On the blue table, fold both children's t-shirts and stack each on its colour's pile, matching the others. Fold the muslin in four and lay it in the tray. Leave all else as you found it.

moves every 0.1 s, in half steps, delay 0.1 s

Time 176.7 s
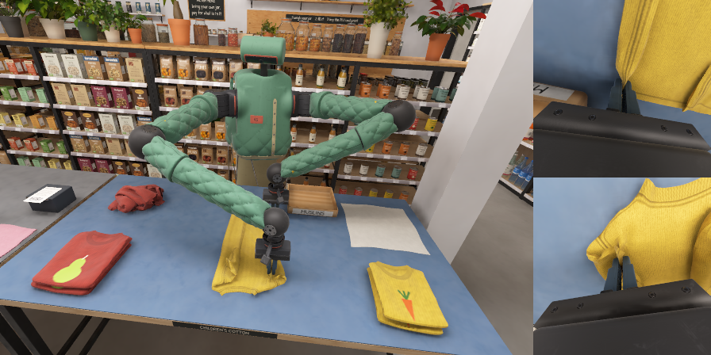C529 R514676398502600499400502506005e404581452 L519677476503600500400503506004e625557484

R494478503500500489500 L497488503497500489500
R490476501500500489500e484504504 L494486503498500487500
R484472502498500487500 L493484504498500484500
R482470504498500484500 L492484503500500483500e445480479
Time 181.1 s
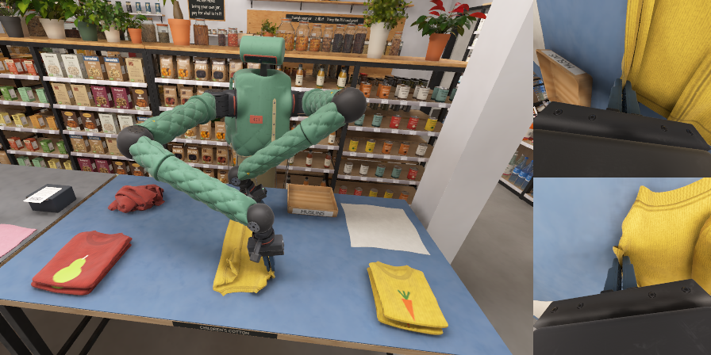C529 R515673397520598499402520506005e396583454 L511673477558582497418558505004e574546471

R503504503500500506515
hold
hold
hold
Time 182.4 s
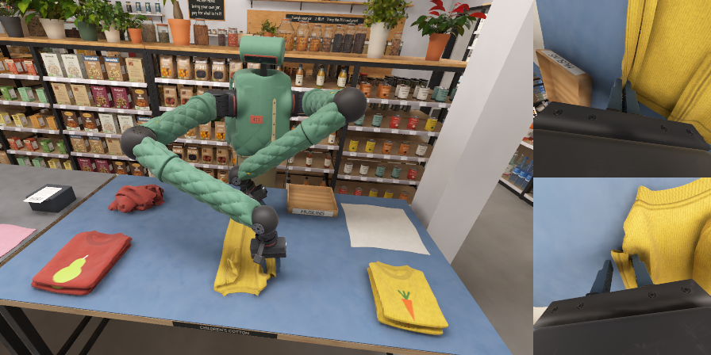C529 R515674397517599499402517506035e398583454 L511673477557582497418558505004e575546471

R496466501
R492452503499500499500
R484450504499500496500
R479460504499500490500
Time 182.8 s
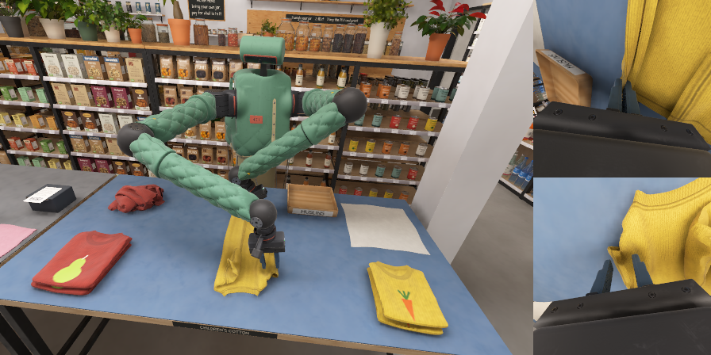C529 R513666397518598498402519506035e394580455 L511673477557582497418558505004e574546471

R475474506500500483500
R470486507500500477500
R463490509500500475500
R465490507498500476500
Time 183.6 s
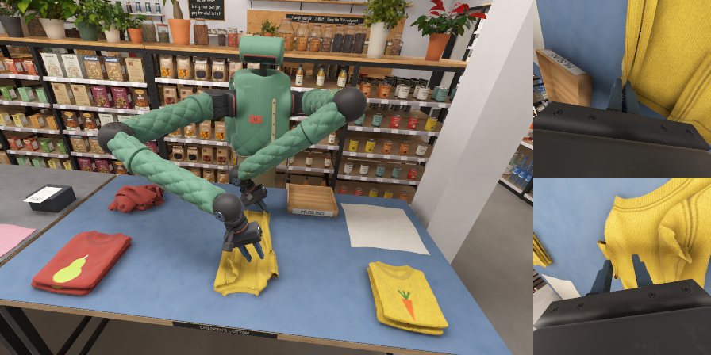C529 R501662399542591497409542505035e373584465 L511673477558582497418558505004e575546471

hold
R501496501
R501498501
R504500501501500501500
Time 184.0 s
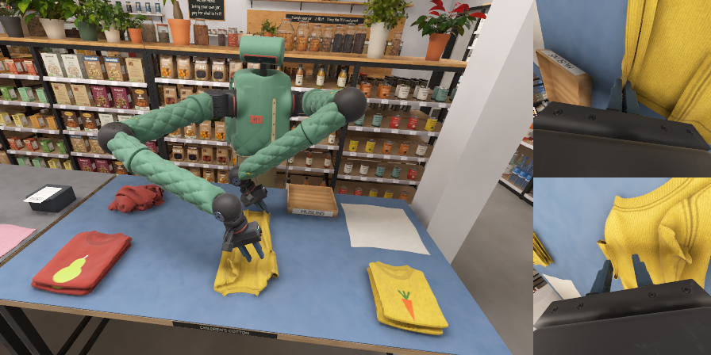C529 R501662399542591497409542505035e372585465 L511673477557582497418558505004e575546471

R508504500501500504500
R514508500500500506500
R518512498500500508500
R520514497500500508500
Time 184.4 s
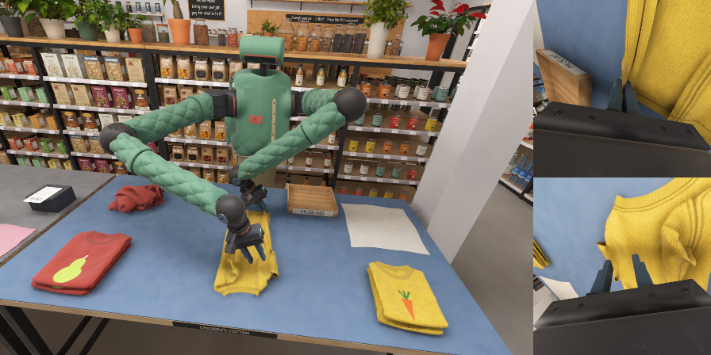C529 R503665399538592498408538506035e376585463 L511673477557582497418558505004e575546471

R521512496500500508500
R523512497500500511500
R521510498500500511500
R521510498500500508500
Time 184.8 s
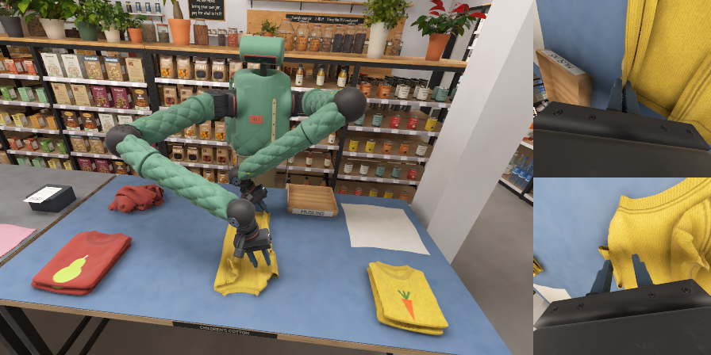C529 R508668397532595498405532506035e384584459 L511673477557582497418558505004e575546471

R521510498500500508500
R525508500500500508500
R525506500499500507500
R528504500
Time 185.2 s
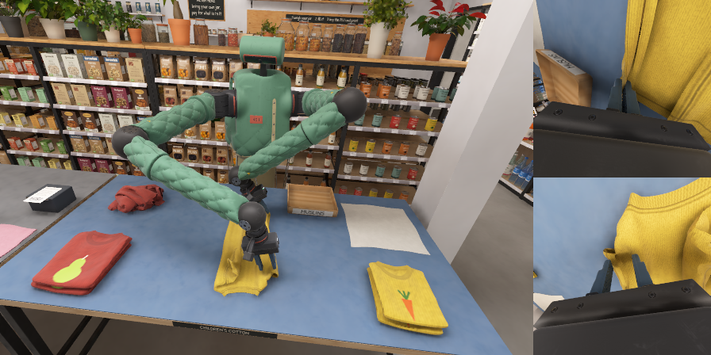C529 R513670397526596498404526506035e391584456 L511673477557582497418558505004e575546471

R528504500
R528504503
R524506501
R518508501
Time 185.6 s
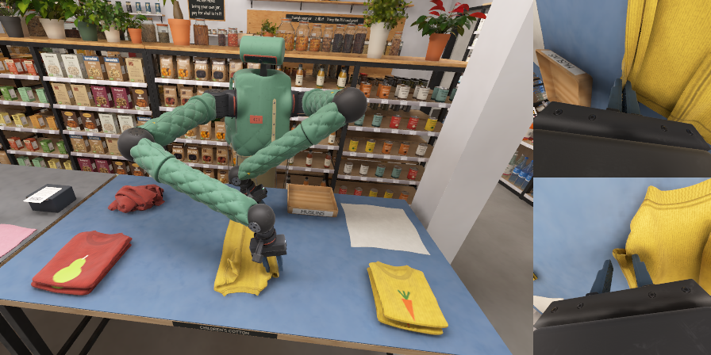C529 R518672396526597498404526506035e396585454 L511673477557582497418558505004e575546471

R511510503
R507508501
R504504501
hold
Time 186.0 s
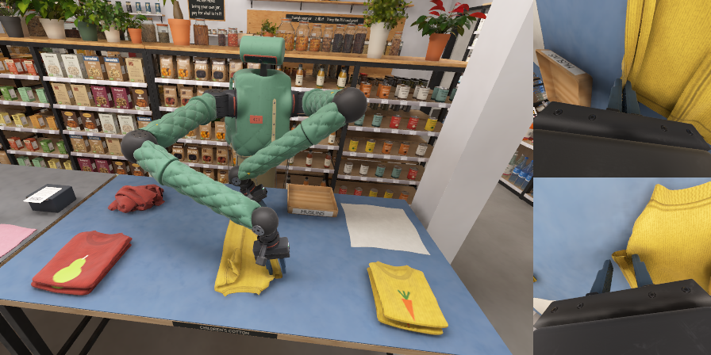C529 R520674396526597498404526506035e398587454 L511673477557582497418558505004e575546471

hold
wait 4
R497498503500500500493
R494500503500500500486
R494500503
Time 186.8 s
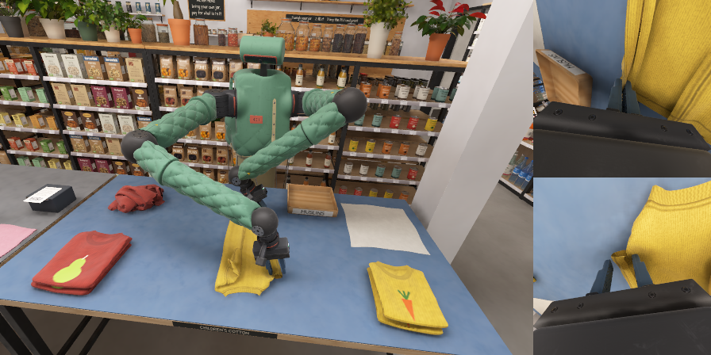C529 R519675396526597498404526506035e397587454 L511673477557582497418558505004e575546471

R496498504500500500478
R494498503e508504497
R494498503500500500494
R494498503500500500494
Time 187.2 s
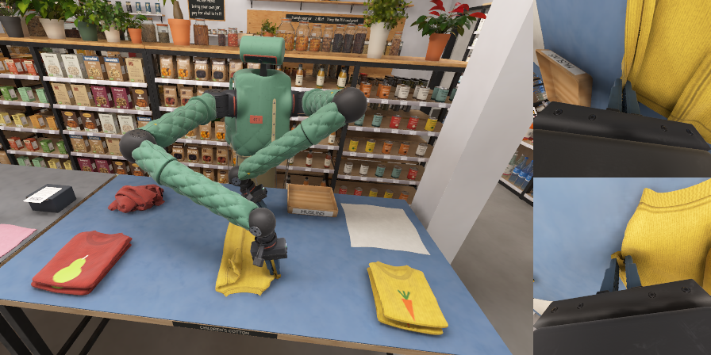C529 R518675396526597498404526506005e396586454 L511673477557582497418558505004e575546471

R492500503500500500495
hold
hold
hold
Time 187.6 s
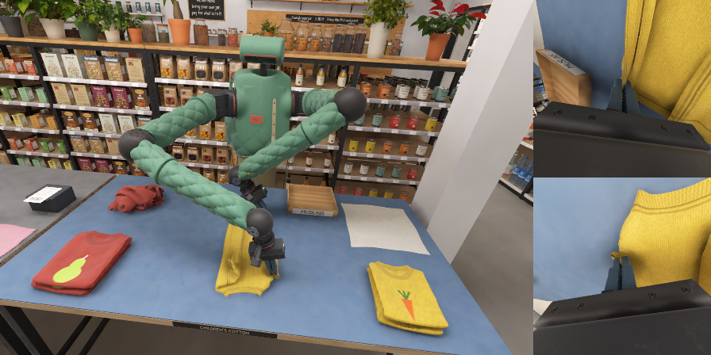C529 R516676396526597498404526506003e395586455 L511673477557582497418558505004e575546471

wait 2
R506492503500500503500
R513488501500500506500
R523484500500500511500
R531480500500500517500
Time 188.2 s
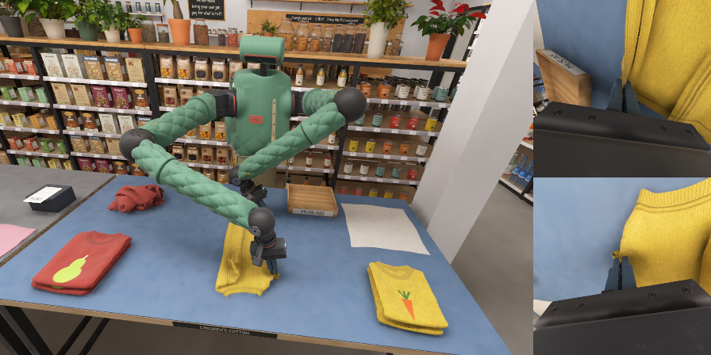C529 R518675396524597499403524506003e397585454 L511673477558582497418558505004e575546471

R537480500500500520500
R538482501500500520500
R540484503502500518500
R538486501502500518500
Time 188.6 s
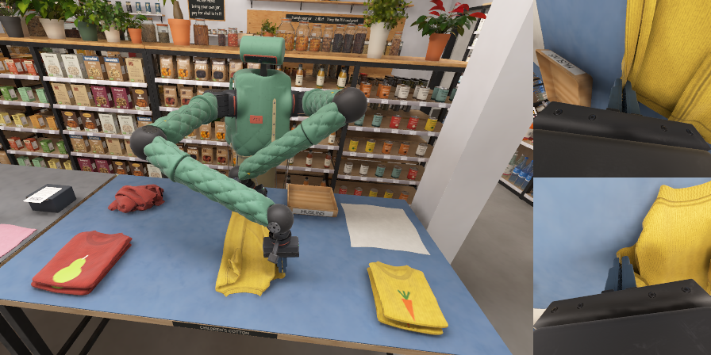C529 R526671396510600499401510506003e413580449 L511673477557582497418558505004e574546471

R540490503500502517500
R542488502500500517500
R542490502500500517500
R541490504500500517500
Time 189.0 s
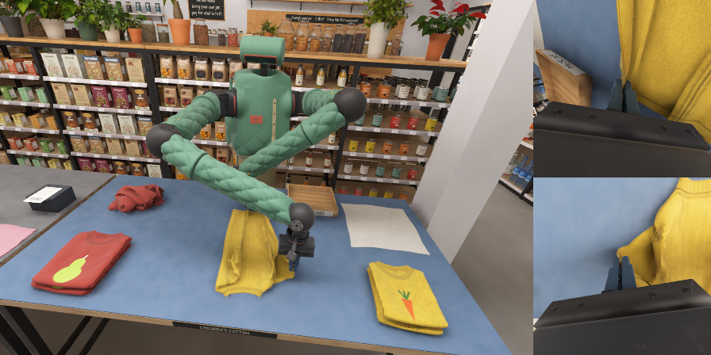C529 R534669396497600500400497506003e428577447 L511673477558582497418558505004e574546471

R541492504500500517500
R538494504500500517500
R530496504502500513500
R518496504500500508500
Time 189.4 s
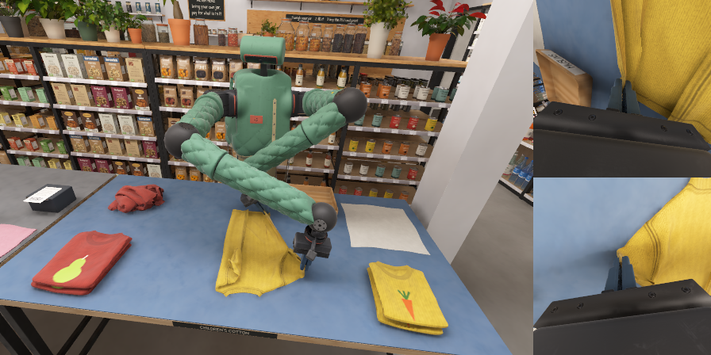C529 R543668396485599501401485506003e442576446 L511673477557582497418558505004e574546471

R509496503
hold
hold
hold
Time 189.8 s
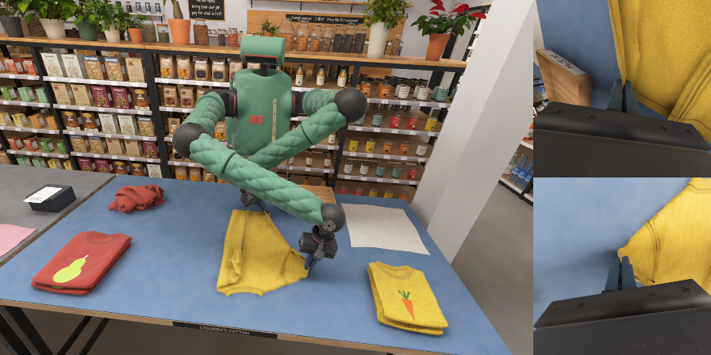C529 R544668397482598501402482506003e444576447 L511673477558582497418558505004e574546471

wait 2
R501490501500500497500 L501496501
R500482503499500493500
R497476503499500490500 L500494503
R494474503500500489500e483502500 L500492503500500497500
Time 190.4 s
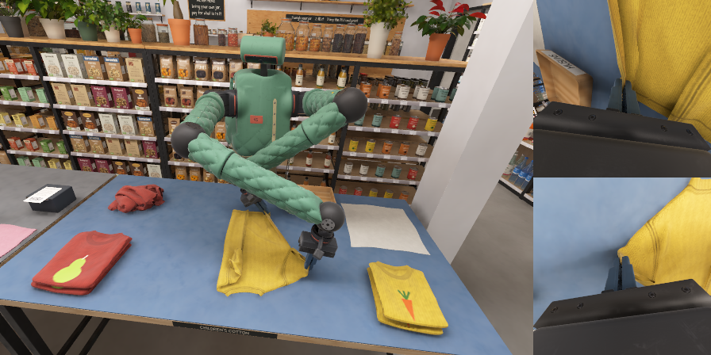C529 R544667396485599501401485506003e442575446 L511673476557582497418558505004e574546471

R487472502498500487500e475498500 L500492503
R480468503498500484500 L500492503500500497500
R470466504500500483500 L500492503499500496500
R459464505500500480500 L500494503
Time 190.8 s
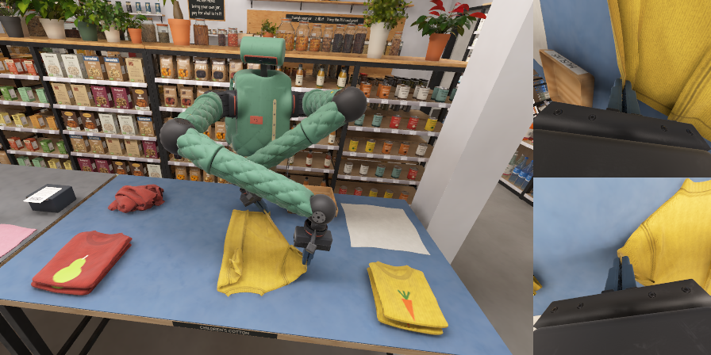C529 R541660397496600500400496506003e428572447 L511672477559581496420559505004e573545471

R442466505498500476500 L501494501500500497500
R428470505498500473500 L501496501500500497500
R412480506498500473500 L500496503500500497500
R404488506498500473500 L500496503500500497500
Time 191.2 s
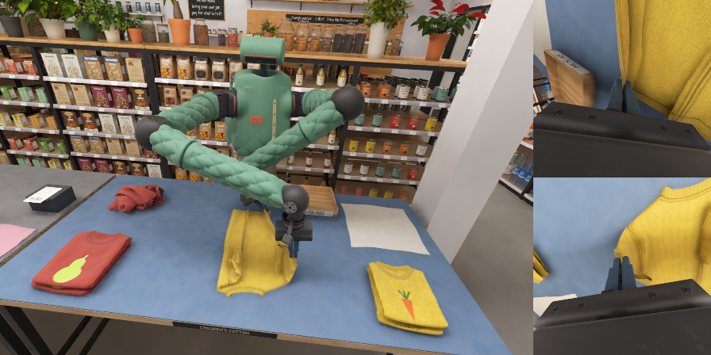C529 R529655397512599499401512506003e410572450 L511671477561579496421561505004e572545471

R398500506500500472500e372536545 L503498503499500496500
R400510505498500470500 L503498503499500496500
R410522506498500470500 L501500501500500497500
R421530506498500473500 L501502501500500497500
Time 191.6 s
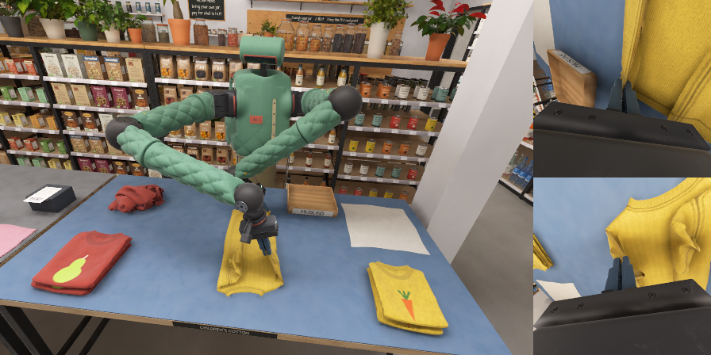C529 R508655398532595498406532506003e381578460 L511671477563578496423563504004e570545471

R439532505498500476500 L503500503500500497500
R452534503498500479500 L503500503500500497500
R466534503498500482500 L501502501500500497500
R477530503500500483500 L500502503499500496500
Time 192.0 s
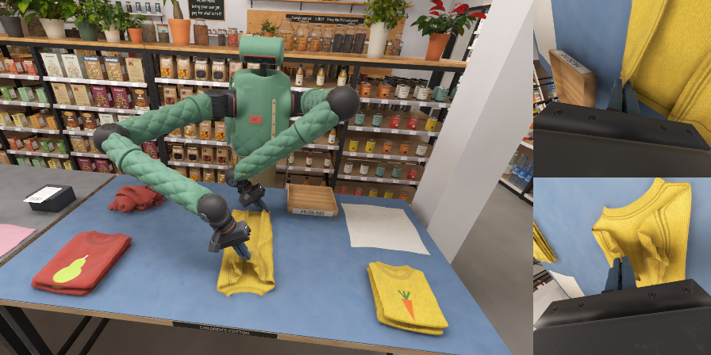C529 R492663398551586497414551505003e362591473 L510672477565576496424565505004e568546470

R486524503500500486500 L500502503
R492520503499500490500e494526509 L501502501500500497500
R497516503499500490500e499520504 L501502501
R501512501500500492500e504526501
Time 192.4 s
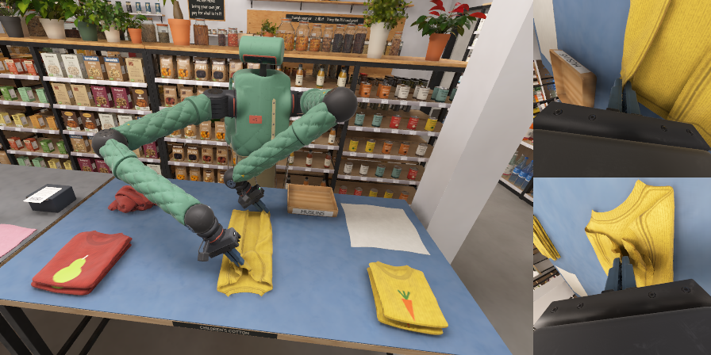C529 R489669398559581496419559505003e358595476 L510673477567574496426567504004e566547470

R503508503e506524500
R501500504499500499500e510516496
Re507508496
hold
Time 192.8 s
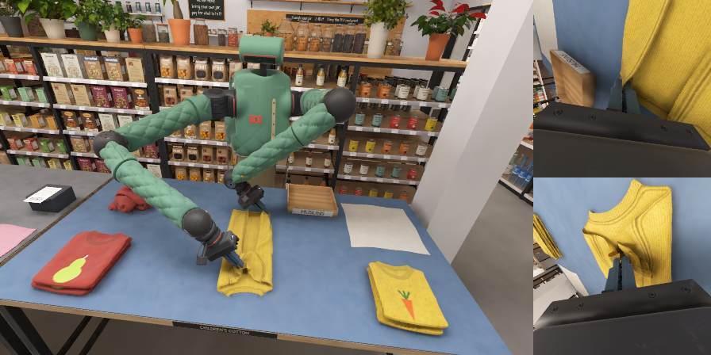C529 R488671398561579496421561505003e358597477 L510673477567574496426567504004e566547470

hold
hold
hold
R503496503
R504496501
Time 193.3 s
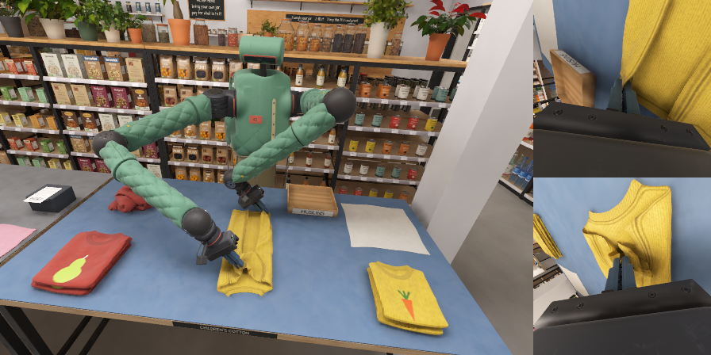C529 R488671399561579496421561505003e358597477 L510673477567574496426567504004e566547470

hold
R503496503
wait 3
R506492503500500500515 L506492503500500500517
R510488501500500500527 L510486501500500500530
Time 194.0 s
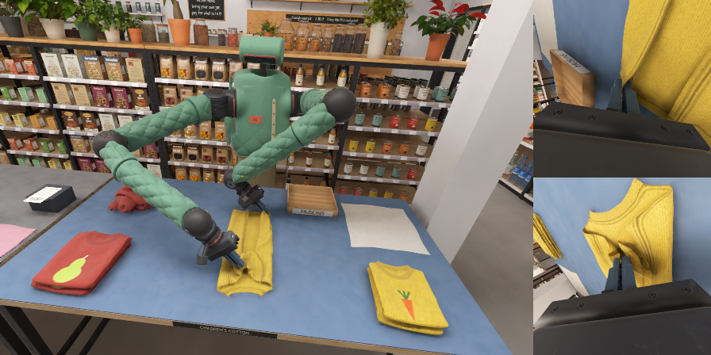C529 R489671399561579496421561505003e358597476 L510673477567574496426567505004e567547470

R513488501 L511484500
R510490501 L510488501
R506492503 L509492503
R500494503 L503496503
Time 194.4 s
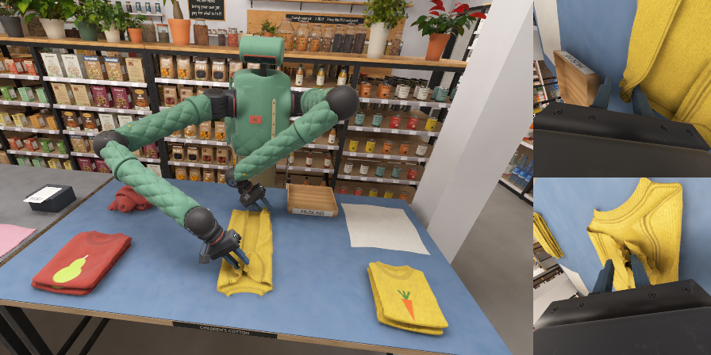C529 R491669398561579496421561505030e359596475 L512671477567574496426567505034e569545471

R489496503 L486498503
R476498504 L473498504e470512496
R465498505501502501500 L465498505500502503500e470512496
R462496505501502504500 L462498505501504507500e482514496
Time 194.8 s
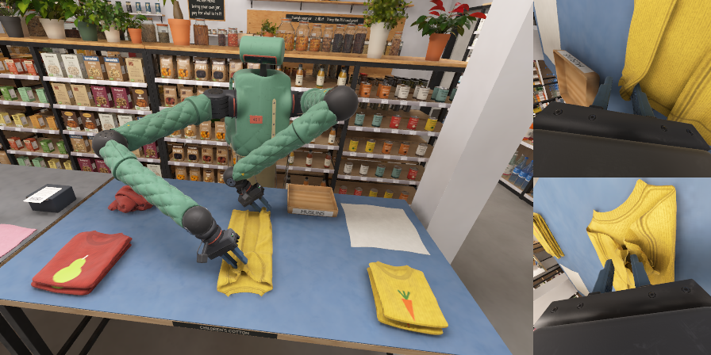C529 R488669398561579496421561505030e357596477 L510671477567574496426567505034e566545470

R470494504503504511500 L473496504504506513500
R483490503504508518500 L486490503506506520500
R492482503506510520500 L493484501506508523500
R494478503506508520500 L492480503506508523500
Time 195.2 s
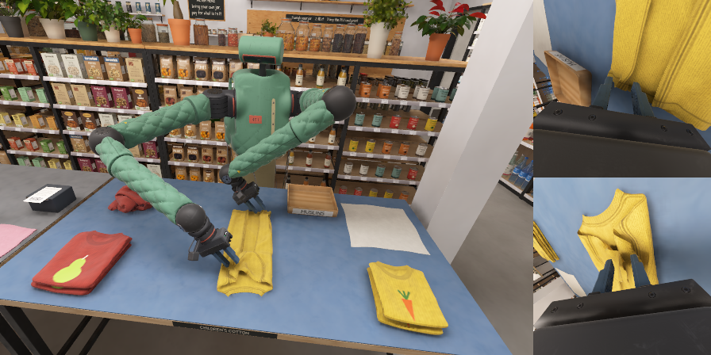C529 R481668399554584496416554510030e355591477 L503670477558581496419558510034e571545471

R492472503506508520500 L489474503506508520500
R490468504507508521500 L492468503506508520500
R492462503506508520500 L493464504507508521500
R494460503506508520500 L494462503507508521500
